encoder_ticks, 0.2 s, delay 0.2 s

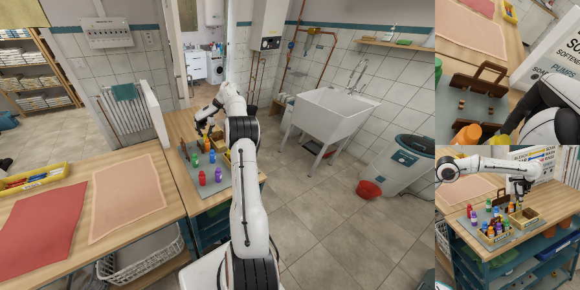R joints 25 47 53 7 99 -126, 728 -167 103, -1 1 -100, 43 90 0, 8, tips 22 44 177, 23 86 179, 9 62 105, -14 57 94, -31 55 85. Torso joints 474. Base. Camera 17 116 670, 67 -35 -65, -46 -89 0
2335,2585,2647,2128,3176,615,8,22,44,177,23,86,179,9,62,105,-14,57,94,-31,55,85,474,0,0,2048

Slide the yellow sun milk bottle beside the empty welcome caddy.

2334,2583,2647,2129,3174,623,0,23,61,172,25,71,174,9,62,98,-14,57,88,-29,57,79,474,0,0,2048
